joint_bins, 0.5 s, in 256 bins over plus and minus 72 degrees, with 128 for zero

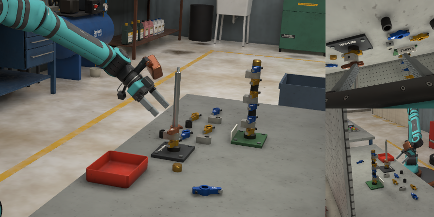R joints -83 1 117 -59 55 98, 295 608 117, 73 22 -64, -29 96 0, 105. Camera 1331 -882 615, -55 79 -26, 81 58 5

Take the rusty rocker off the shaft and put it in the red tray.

144 119 138 126 115 119 244
